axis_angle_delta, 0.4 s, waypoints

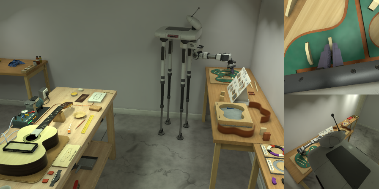R 678 174 40, 38 -23 -90, -53 -85 -1, 7. Base. Camera 846 -3214 1256, -35 83 -43, 92 38 -1

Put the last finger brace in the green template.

position: 0.0 0.0 -0.1; gripper: 2.6
base: 0.0 0.0 0.0
